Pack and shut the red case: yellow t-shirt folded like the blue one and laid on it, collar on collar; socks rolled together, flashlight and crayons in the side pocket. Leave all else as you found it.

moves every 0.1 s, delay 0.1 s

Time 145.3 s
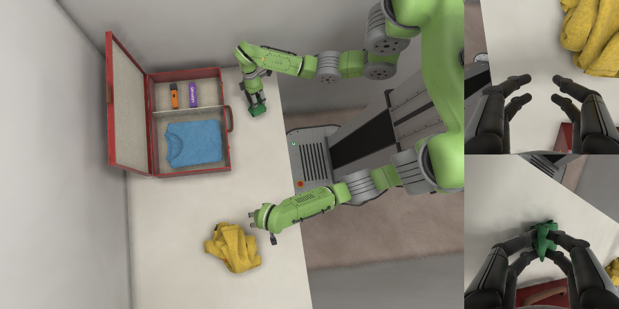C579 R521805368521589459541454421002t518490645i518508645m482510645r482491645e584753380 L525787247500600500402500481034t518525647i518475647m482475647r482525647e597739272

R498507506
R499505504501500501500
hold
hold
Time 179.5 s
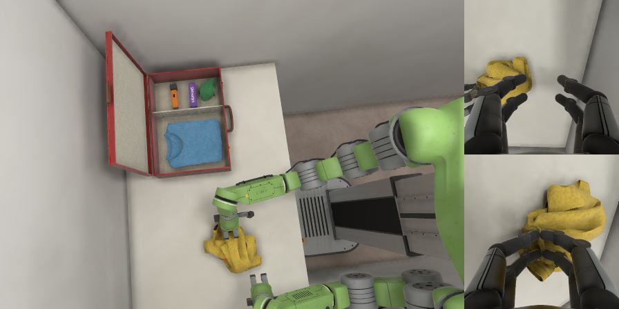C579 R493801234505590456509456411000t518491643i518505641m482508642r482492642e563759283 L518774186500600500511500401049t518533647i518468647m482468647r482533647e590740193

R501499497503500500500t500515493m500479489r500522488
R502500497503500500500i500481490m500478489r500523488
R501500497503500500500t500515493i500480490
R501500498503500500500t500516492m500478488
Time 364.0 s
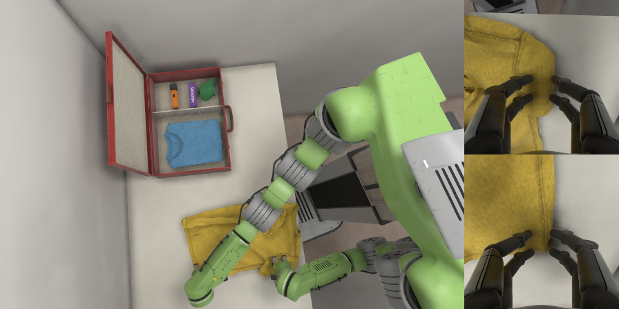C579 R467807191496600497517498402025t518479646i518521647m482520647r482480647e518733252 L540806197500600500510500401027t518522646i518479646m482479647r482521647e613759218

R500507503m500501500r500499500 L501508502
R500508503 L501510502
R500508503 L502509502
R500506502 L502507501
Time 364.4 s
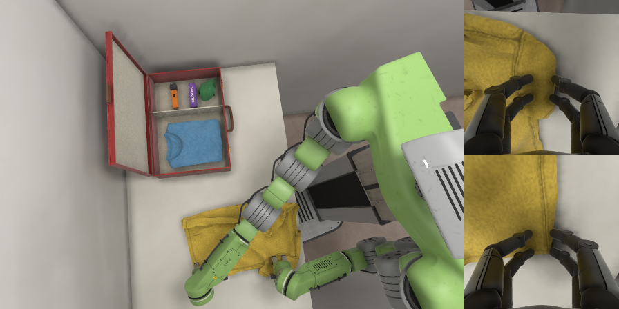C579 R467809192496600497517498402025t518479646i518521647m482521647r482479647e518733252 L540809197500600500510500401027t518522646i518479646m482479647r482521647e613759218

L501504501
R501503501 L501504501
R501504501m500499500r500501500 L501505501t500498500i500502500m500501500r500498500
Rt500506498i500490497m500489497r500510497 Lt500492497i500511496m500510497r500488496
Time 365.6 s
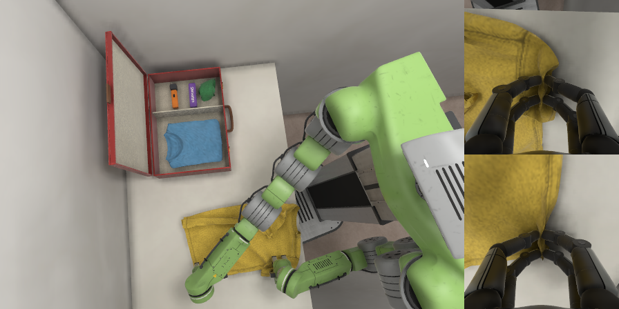C579 R467811193496600497517498402000t518491643i518507642m482508643r482492643e518734253 L540811198500600500511500401001t518510643i518493642m482492643r482508643e614760218

R500502503m500476487 L500502503i500522488r500476487
Rt500516492i500478488 Lt500483492
R500502503r500524487 Lm500523488
L501503503
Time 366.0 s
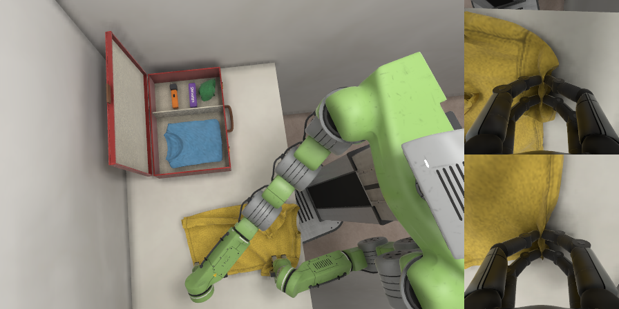C579 R467811193496600497517498402000t518491643i518507642m482508643r482492643e518734253 L540811199500600500511500401000t519510644i518493643m482492643r482508643e614760217

R500503502 Lr500475487
R500503502 L500503503500500500500i500523487m500524487
R500503503
Lt500483491
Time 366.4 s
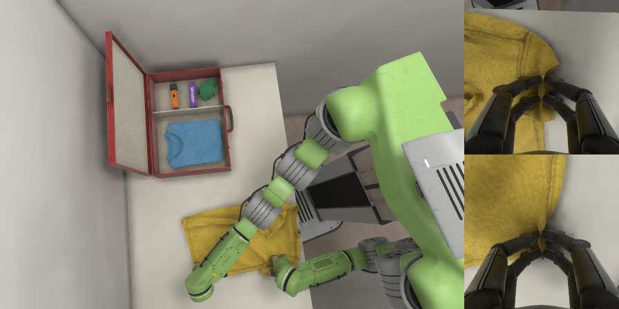C579 R467811194496600497517498402000t518491644i518507643m482508644r482492643e518735254 L540811199500600500511500401000t519509644i518493643m482492643r482508644e614760217

hold
hold
hold
R500499502499499500500 L501496503
R500494503498500500500 L501488505499500500500
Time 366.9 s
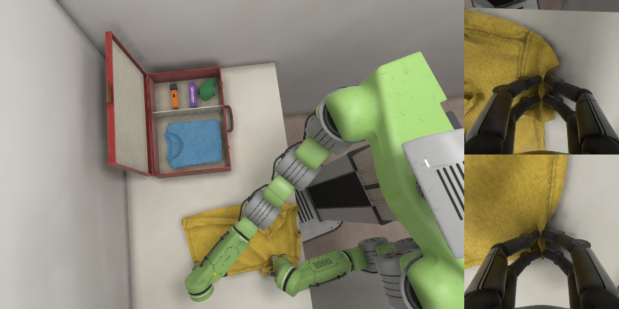C579 R466811194496600497517497402000t518491644i518507643m482508644r482492643e518735254 L540811199500600500511500401000t519509644i518493643m482492643r482508644e614760217

R500491504m500475486 L500484507
R500489505497500501500 L500483509499500500500r500475486
R500490507497500501500 L499484512
R500492509497500500500 L499485514499500500500
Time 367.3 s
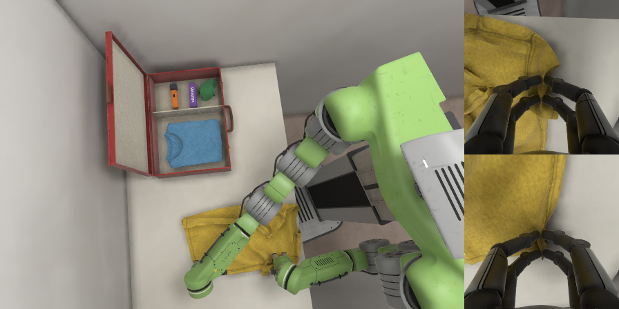C579 R466807195495600493517494402000t518491644i518506643m482508644r482492643e520738257 L540804202500600499511499401000t519509644i518493643m482492643r482508644e615759217

R499492509497500500500 L499487516
R498494510498501500500 L499489518
R498494511498501500500 L498491519499500499500
R499495511497500500500 L498493520
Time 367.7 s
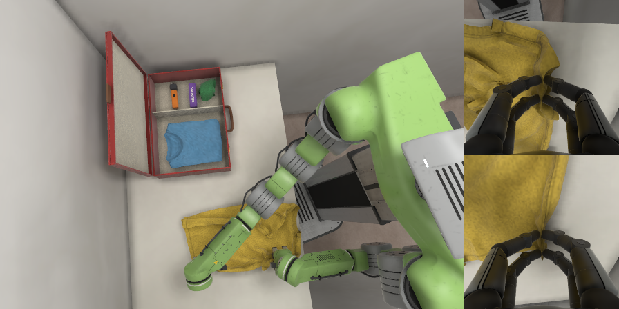C579 R465804199495599490517491402000t518491644i518506643m482508644r482492643e521742262 L539798209500600498511498401000t519509644i518493643m482492643r482508644e614757214

R499497512497500500500 L498495521
R499498512498500500500 L498497522500500500500
R499499512498500500500 L499500521499500500500
R499502512497501500500 L499503521
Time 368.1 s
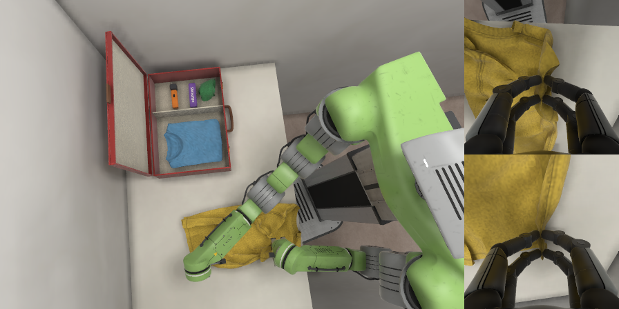C579 R465802203495599486517487402000t518491644i518506643m482508644r482492643e523745266 L538796217500600496511496401000t519510644i518493643m482492643r482508644e612756212

R498503511497501500500 L499506520e495498497
R499504510498500500500 L498508519500500500500
R499505509498500500500 L499509517499500500500
R500507509497501500500 L500512515
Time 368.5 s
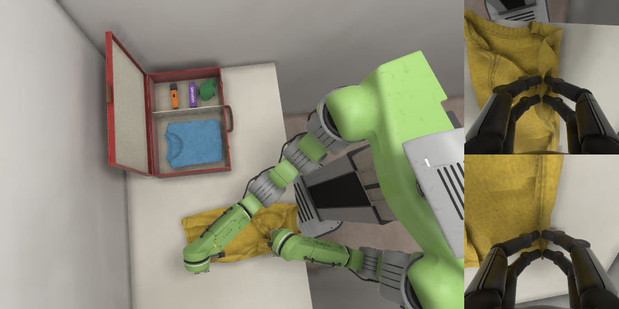C579 R464803208495598482516483403000t518491644i518506643m482508644r482492643e524747270 L537798225501600495511495401000t519510644i518493643m482492643r482508644e609756210

R500508507497501500500 L500514512
R500509506497500501500 L499515509
R500509504497500501500 L500516507499500500500
R500510503 L500516505
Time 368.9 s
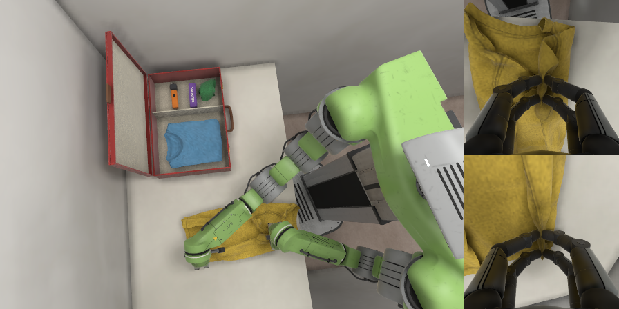C579 R464806210494597478515479403000t518491644i518506643m482508644r482492643e526750274 L537803229501600494511494401000t519510644i518493643m482492643r482508644e608759210

R500507501498500500500 L501511503
R500503501499500500500
hold
L501501500
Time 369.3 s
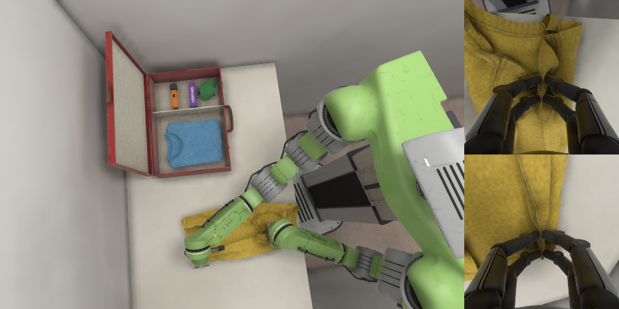C579 R464808211494597477515478404000t518491644i518506643m482508644r482492643e526751275 L537807230501600493511493401000t519510644i518493643m482492643r482508644e608760210

R501500500
hold
R501500500
L501502501
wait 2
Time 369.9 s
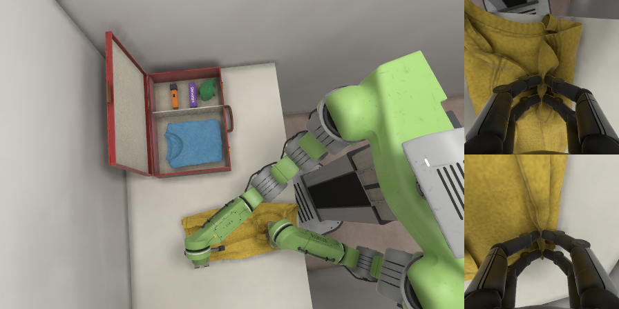C579 R464808210494597477515478404000t518491644i518506643m482508644r482492643e526751275 L537807230501600493511493401000t519510644i518493643m482492643r482508644e608760210

hold
R500500504 L501501503
R498499507 L501500506
R497499509 L501500507
R497500509 L500500507
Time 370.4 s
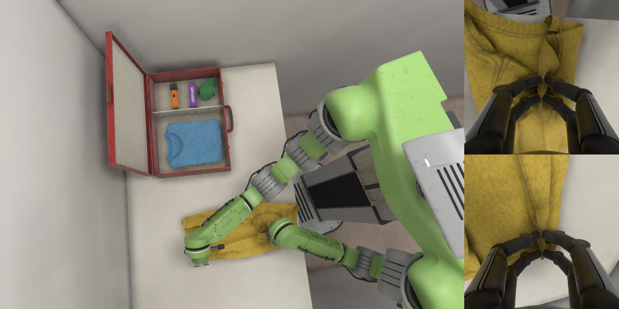C579 R463808212494597477515478404000t518491644i518506643m482508644r482492643e526751276 L537807231501600493511493401000t519510644i518493643m482492643r482508644e607761209

R498502508 L500502507
R499503506 L500503507
R500502504
R501500502t500515493i500479489m500476487r500523488 Lt500484492i500521489m500523488r500477487
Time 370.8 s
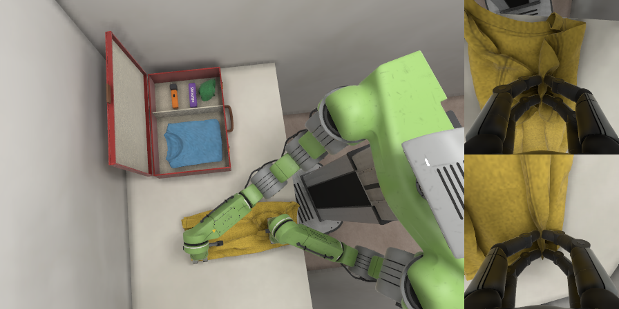C579 R462808215494597476515478404000t518491644i518506643m482508644r482492643e526752277 L537807234501600493511493401000t519510644i518493643m482492643r482508644e606761210

Rt500514494i500481491m500478489r500520490 L501500500t500487494i500518491m500519491r500480490
R501499500t500513494i500482491m500480490r500519490 Lt500488495i500516493m500517492r500482491
Rt500508496i500488494m500486493r500513494 L501500500t500492497i500511496m500512495r500487495
R501498500t500499500i500500499m500498499r500501500 L501499501t500501500i500499501m500501500r500499500
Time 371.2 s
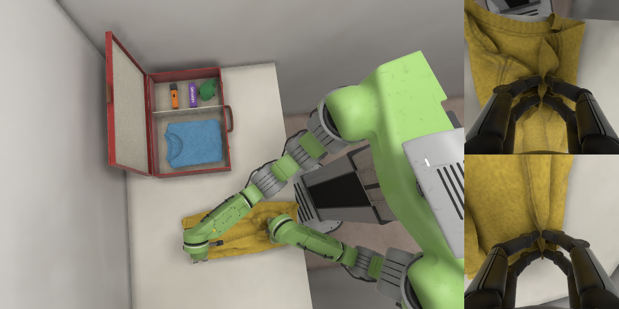C579 R462808215494597477515478404000t518491644i518507644m482508644r482492644e527752278 L537807234501600493511493401001t519510645i518493644m482492644r482508644e606761210

R501492501501500500500t500493502i500509503m500507502r500492503 L500492501t500506501i500491502m500492502r500507502
R501486501502500499500t501493502i500510503m500509502r500491502 L500486501t500506502i500490503m500492503r500508502
R500482500503500499500t501492502i500512503m500511502r500489502 L501483501t500507502i500489503m500489503r500510502
R500482499504500499500t500496501i500506501m500506501r500494501 L501483500t500504501i500494501m500494501r500506501
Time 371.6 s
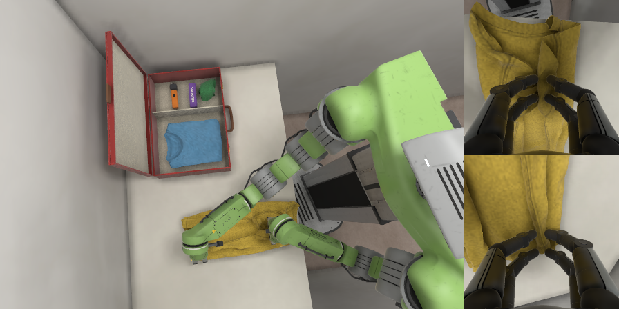C579 R462804215495597478515479403013t518485646i518514646m482514646r482486646e526751277 L537802234501600493511493401014t519516646i518485646m482485646r482514646e605760210

R501482499504500499500t500497500i500504500 L501483500t500503500
R501483500503500499500i500501500e496494495 L501484500e499484500
R501489501e497499497 L501490501e500486500
hold
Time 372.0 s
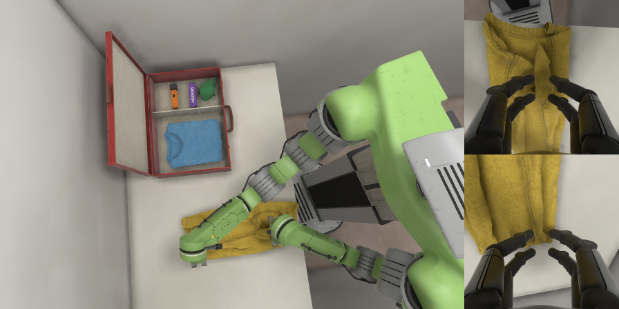C579 R462796215496598483515483402022t519481646i518519646m482519646r482481647e524748274 L537795234501600493511493401022t519519647i518481647m482481647r482519647e605755210

hold
hold
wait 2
R501497506502493502500 L499497491501506501500
R502493512503486503500 L498494482501512501500
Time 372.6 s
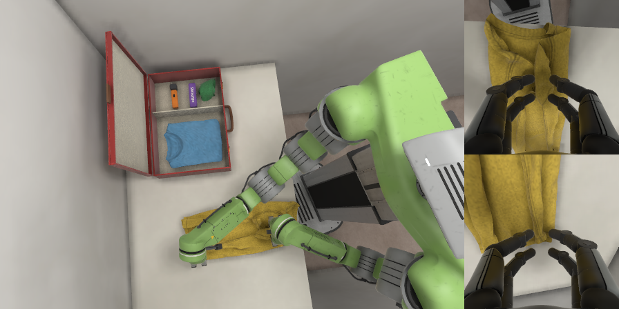C579 R462796215496598483515484402022t519481646i518519646m482519646r482481647e524748274 L537795234501600493511493401022t519519647i518481647m482481647r482519647e605754210

R502491514503482503500 L498492478502515501500
R503492514504482503500 L498492478502516501500
R503493515504482503500 L497491478501515501500
R502492515504482503500 L496492478501515501500
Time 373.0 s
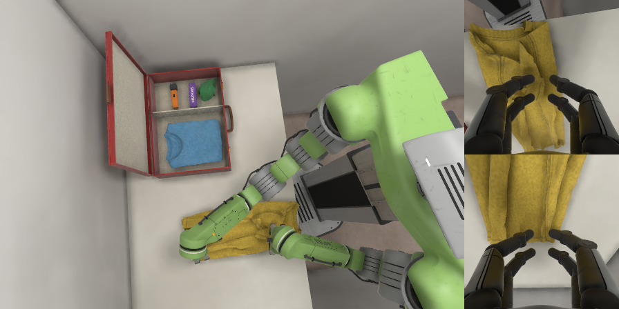C579 R463792220495599486537489408022t519481646i518519646m482519646r482481647e525748276 L536791226499600497491496400022t519519647i518481647m482481647r482519647e608752211

R502492514504482503500 L494493479501515501500
R502492514504482503500 L492494480501515501500
R502493514504482503500 L488495484501514501500
R502494513504482503500 L483496487500513502500
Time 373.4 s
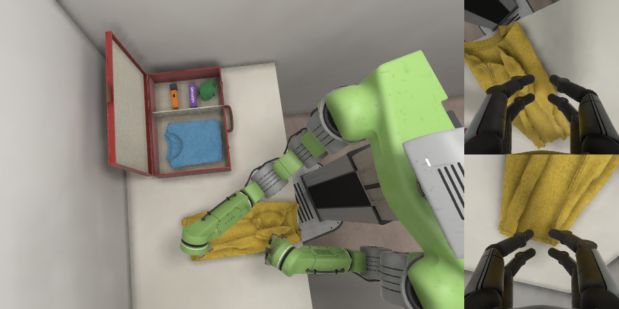C579 R464789226494599490560496420022t519481646i518519646m482519646r482481647e527747278 L533788217497600500470499405022t519519647i518481647m482481647r482519647e608749213

R502496511503483502500 L478498490499512502500
R501497509502483501500 L476499491499512501500
R500498507501483501500 L475499491499512501500
R500499506501483501500 L475499491499513502500
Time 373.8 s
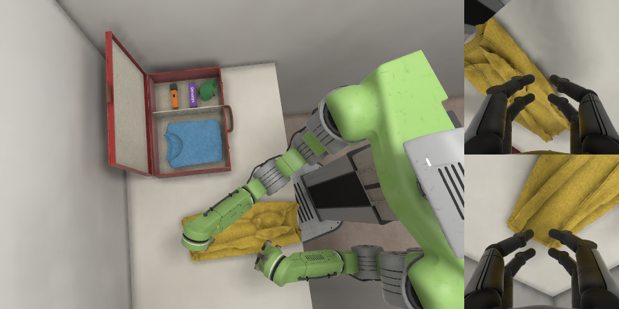C579 R464786231493599492579501438022t519481646i518519646m482519646r482481647e528747280 L524786212496600500453498412022t519519647i518481647m482481647r482519647e600748213

R501500506502483501500 L475499492499513502500
R501500506502482501500 L475499492499512502500
R500499506501483501500 L475499492499512501500
R500499506501483501500 L475499491500513501500
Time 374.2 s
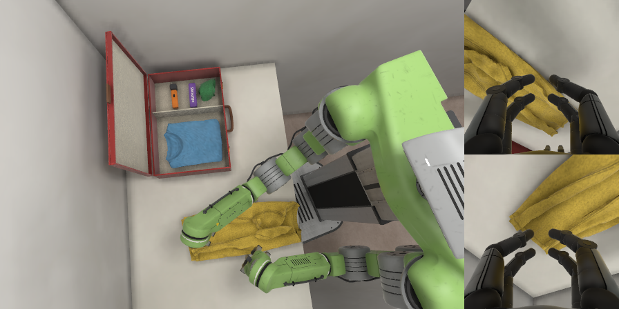C579 R464786233493599492592503460022t519481646i518519646m482519646r482481647e529746281 L513786208494600501438497422022t519519647i518481647m482481647r482519647e590747213

R500500506501483501500 L475498491500513502500
R501500506501483501500 L476499491499512502500
R501499506501483501500 L476499491499512502500
R501499506501483501500 L476499491500512502500
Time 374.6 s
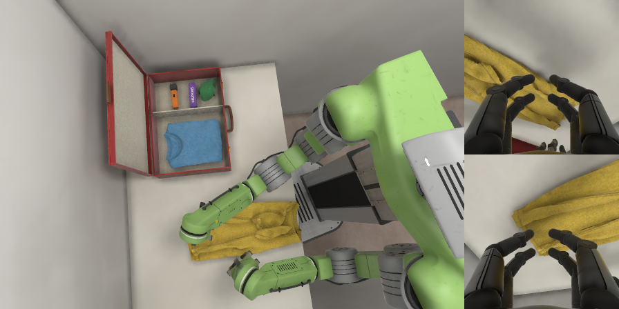C579 R464785236494599492599505484022t519481646i518519646m482519646r482481647e529745283 L502785204493600501424496435022t519519647i518481647m482481647r482519647e580745211

R500499506501483501500 L475499492500512502500
R500500506502483501500 L477499492499512502500
R500500506502483501500 L485499495
R501500506501483501500 L496500498500503501500
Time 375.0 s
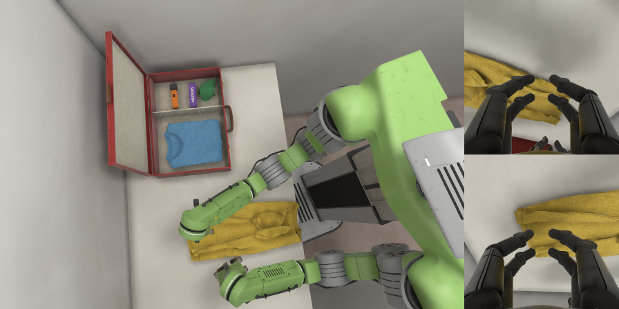C579 R464785238494600492599506509022t519481646i518519646m482519646r482481647e529744284 L491785200492600502414494449022t519519647i518481647m482481647r482519647e571743209

R501499506501482501500
R501499506501482501500 L502500501
R501499506501483501500
R500500505501485501500
